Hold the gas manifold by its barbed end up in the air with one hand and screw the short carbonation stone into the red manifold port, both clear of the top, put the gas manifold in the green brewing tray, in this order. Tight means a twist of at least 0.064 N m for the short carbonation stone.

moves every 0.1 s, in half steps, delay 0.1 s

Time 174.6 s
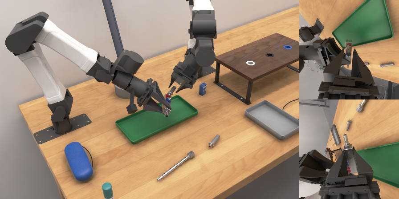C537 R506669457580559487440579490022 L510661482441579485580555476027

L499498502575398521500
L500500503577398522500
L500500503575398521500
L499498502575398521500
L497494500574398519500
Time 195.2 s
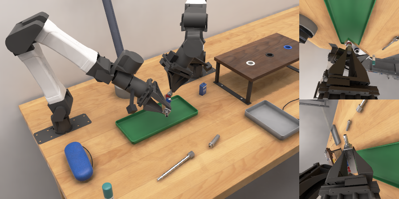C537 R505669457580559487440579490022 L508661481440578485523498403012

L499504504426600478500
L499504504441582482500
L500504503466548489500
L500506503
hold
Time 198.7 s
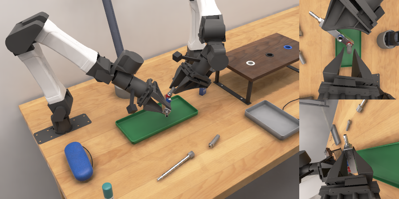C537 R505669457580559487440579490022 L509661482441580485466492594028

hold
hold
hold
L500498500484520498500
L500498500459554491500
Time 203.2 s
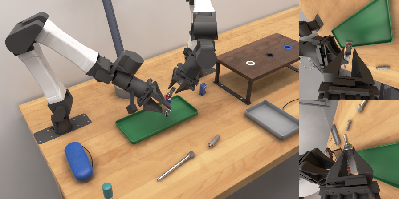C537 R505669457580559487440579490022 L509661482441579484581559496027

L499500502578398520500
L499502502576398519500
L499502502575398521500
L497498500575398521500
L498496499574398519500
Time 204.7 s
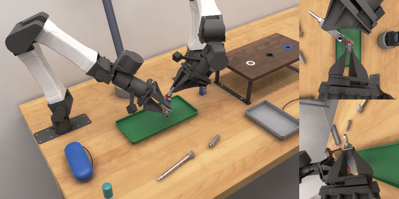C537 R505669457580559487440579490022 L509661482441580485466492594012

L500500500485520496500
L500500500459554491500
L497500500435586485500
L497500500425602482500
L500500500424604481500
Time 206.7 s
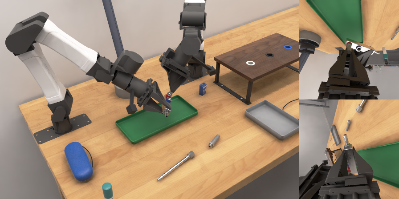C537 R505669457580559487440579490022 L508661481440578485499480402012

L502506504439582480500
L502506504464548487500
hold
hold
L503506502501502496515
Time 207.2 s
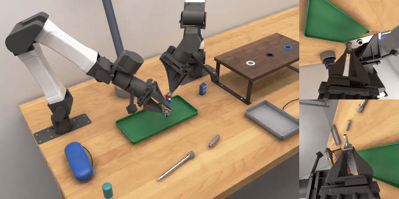C537 R505669457580559487440579490022 L508661481440578485456451425012

hold
hold
hold
L502504501506494499500
L502504501528464504500
L503504500553430511500
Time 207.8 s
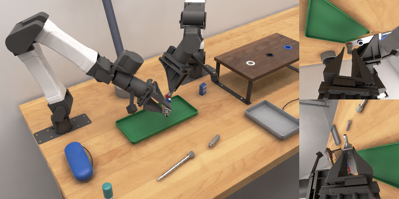C537 R505669457580559487440579490022 L508661481440579485456452424027

L501500498569408516500
L503500500573402517500
L499498502573402517500
L502500501574402519500
L503498500572402518500
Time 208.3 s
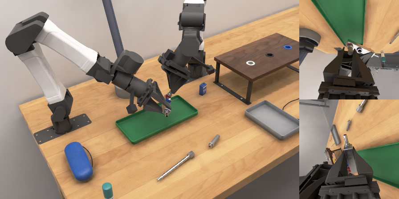C537 R505669457580559487440579490022 L508662482441580485521498402027

L503498500574402519500
L498498499574400519500
L498498499574400519500
L500498500574400519500
L501498498574400519500
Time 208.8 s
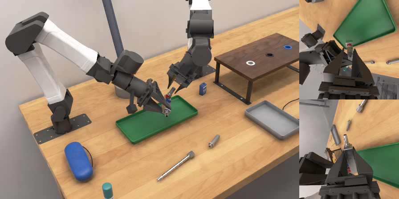C537 R505669457580559487440579490022 L509662482441579485577550461027

L500500500575400521500
L499502502571408520500
L499502502549436513500
L500502500523470506500
hold
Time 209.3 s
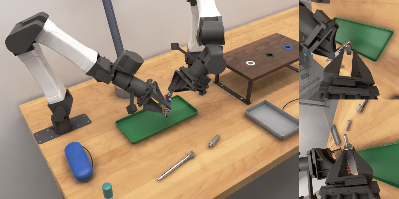C537 R505669457580559487440579490022 L509662482441579485565558549027

L502500501500498500473
hold
hold
hold
L503500500496504499500
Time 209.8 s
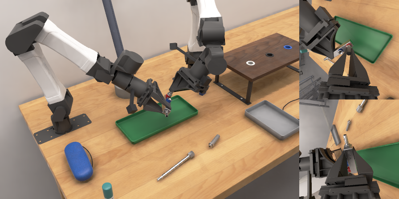C537 R505669457580559487440579490022 L509661482441579485563557553012

L503500500474534495500
L503500500449568488500
L504502498431592481500
L502502497426598481500
L501502496426600481500
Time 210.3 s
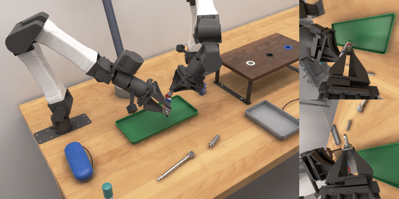C537 R506669457580559487440579490022 L509662482441579485580560501012

L501500496426600481500
L500500497424602481500
L498500499424602481500
L498498499424602481500
L497498500425600482500
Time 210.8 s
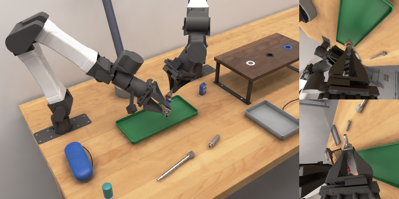C537 R505669457580559487440579490022 L509662481441579485551522417012

L496498502425600482500
L496498502425602482500
L495496503426604481500
L492496507428600482500
L491496508450570489500
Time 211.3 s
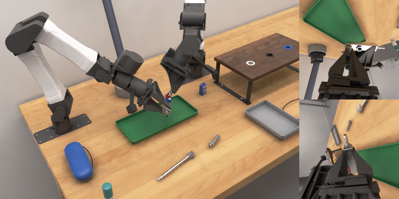C537 R506669457580559487440580490022 L509662480442580484476465410012

L489498511477538494500
hold
L490498510499510502500
hold
hold
L490498513500508503533
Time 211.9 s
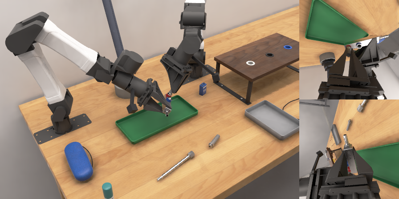C537 R506669457580559487440579490022 L509662480443580483457453423012

hold
hold
L492500507
L495496506500504503500
L509478507508496503500
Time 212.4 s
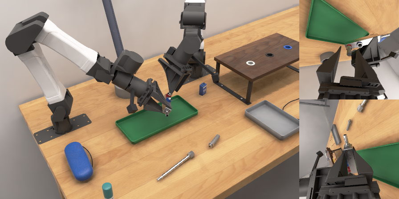C537 R506669457580559487440579490022 L509661481442580484456453424045

L525458507512486504500
L542442502516476505500
R516468500500502490500 L550440498521472506500
R513470500506510499500 L555444495521470506500
R511472499513518510500 L553448491515470507500
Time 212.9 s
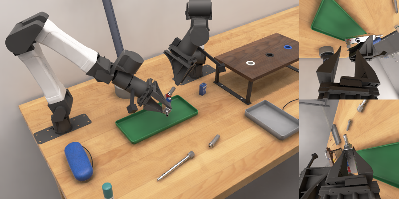C537 R505669457579560487439579490022 L517651481442580485470461413045

R510476503516522515500 L554450486502468507500
R507480508516524518500 L555452482488468506500
R503486512518526519500 L556456478482468504500
R499490514520526520500 L550458478479470501500
R498494516518526522500 L532470485484478500500
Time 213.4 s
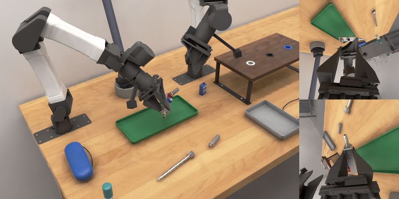C537 R503670459563576483424565509022 L528642478444577470491459409045

R495496516518526522500 L515484491492490501500
R494500521518524522500 L504496498
R491504521518524522500
R492510524518524522500
R492514524520526523500
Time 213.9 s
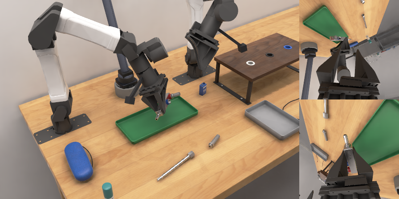C537 R498673462538591485415541533022 L532638476447575461499453412045

R490518525519526525500
R490518525519524525500
R488522521519524525500
R490524523519524525500
R491530518517522521500
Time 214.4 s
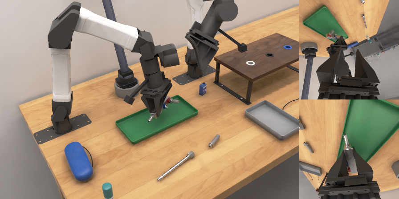C537 R492679468511599494417513554022 L532638476447575461499453412045

R492536517515518517500
R493538512510512510500
R498534509
R502530504
R501526498
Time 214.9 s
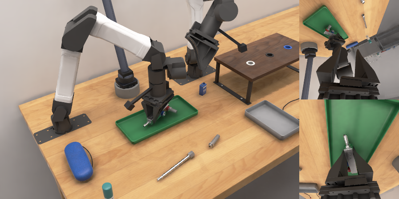C537 R489688471497600502423496564022 L532638476447575461499453412045

R501516498
hold
hold
R502516501501500498523
hold
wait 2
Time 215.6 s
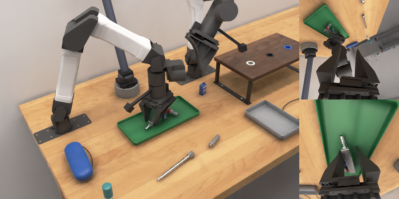C537 R489690471497600502423496564044 L532638476447575461499453412045

R504504501
R503482500
R497454498
R492422494
R482408484
R464412472
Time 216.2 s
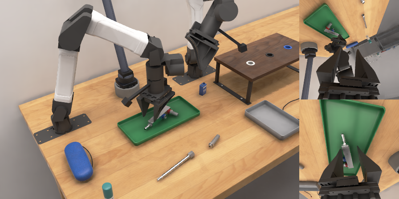C537 R487681470496600502424496564045 L532638476447575461499453412045

R458436472
R471464485
hold
hold
hold
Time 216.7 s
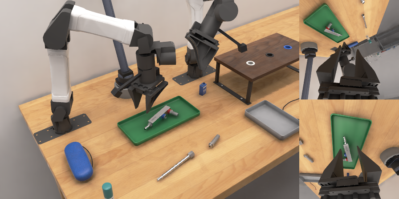C537 R481671466498600502424497564045 L532638476447575461499453412045

hold
hold
hold
hold
hold
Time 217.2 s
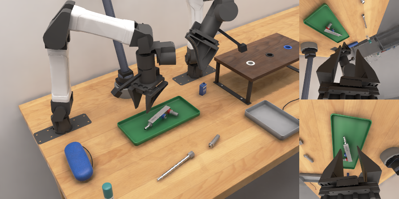C537 R481671466498600502424497564045 L532638476447575461499453412045

hold
hold
hold
hold
hold
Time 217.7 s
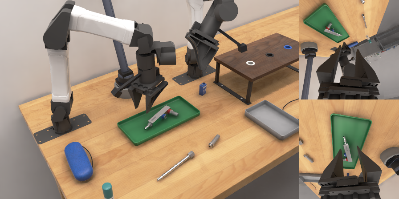C537 R481671466498600502424497564045 L532638476447575461499453412045

done
